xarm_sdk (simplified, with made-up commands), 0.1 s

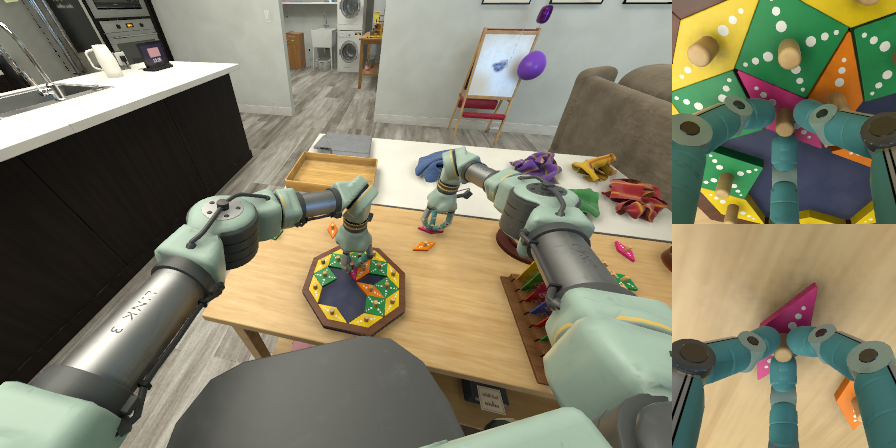R 612 -469 26, 0 0 -100, -89 45 0, 7, tips 0 -12 146, 9 5 146, -11 6 146. L 504 -150 37, -2 1 -100, -23 -97 -1, 16, tips 0 16 146, 14 -8 147, -14 -8 147. Base. Head -12 43. Camera 108 -20 584, 71 -15 -68, -21 -98 0
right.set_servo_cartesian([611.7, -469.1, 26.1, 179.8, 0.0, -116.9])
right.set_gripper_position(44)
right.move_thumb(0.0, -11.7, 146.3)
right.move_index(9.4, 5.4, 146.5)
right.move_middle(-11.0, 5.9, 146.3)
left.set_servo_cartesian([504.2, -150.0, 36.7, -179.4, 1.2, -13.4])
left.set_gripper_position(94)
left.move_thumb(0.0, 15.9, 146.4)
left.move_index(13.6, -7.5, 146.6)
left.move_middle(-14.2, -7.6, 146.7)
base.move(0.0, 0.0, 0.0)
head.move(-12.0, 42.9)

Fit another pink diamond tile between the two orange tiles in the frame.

right.set_servo_cartesian([611.4, -468.9, 35.4, 179.8, 0.0, -116.9])
right.set_gripper_position(0)
right.move_thumb(0.0, -6.4, 143.6)
right.move_index(2.1, 1.4, 142.2)
right.move_middle(-4.2, 2.1, 142.6)
left.set_servo_cartesian([504.9, -150.0, 45.6, -179.4, 1.2, -13.4])
left.set_gripper_position(102)
left.move_thumb(0.0, 16.9, 146.4)
left.move_index(14.7, -8.7, 146.6)
left.move_middle(-14.4, -7.9, 146.6)
